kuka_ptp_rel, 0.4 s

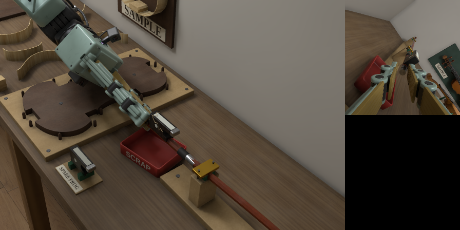R joints -10 75 71 -76 87 -81, 955 -168 75, 0 -98 -17, -68 -13 73, 24. Torso joints 161. Camera 548 -731 657, 50 58 -64, 78 -62 5

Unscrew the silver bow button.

PTP_REL {A1 -0.04, A2 0.19, A3 -0.16, A4 -0.09, A5 0.39, A6 35.40}
GRIP(23.9)
